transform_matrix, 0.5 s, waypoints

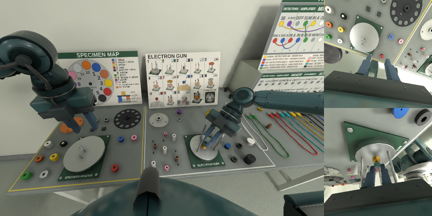R 338 -202 63, -32 57 -75, -87 -50 -1, 17. L 345 202 191, 0 0 -100, 15 -99 1, 40. Base. Camera 112 -7 465, 73 -6 -68, -9 -100 0
right matrix: 0.381 -0.866 -0.322 0.338 -0.651 -0.499 0.572 -0.202 -0.656 -0.008 -0.754 0.063; gripper: 0.017
left matrix: 0.989 0.150 0.004 0.345 0.150 -0.989 -0.005 0.202 0.003 0.005 -1.000 0.191; gripper: 0.040
base: 0.000 0.000 0.000

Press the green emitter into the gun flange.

right matrix: 0.377 -0.869 -0.319 0.338 -0.655 -0.494 0.572 -0.202 -0.655 -0.006 -0.756 0.059; gripper: 0.000
left matrix: 0.989 0.150 0.003 0.345 0.150 -0.989 -0.005 0.201 0.002 0.005 -1.000 0.191
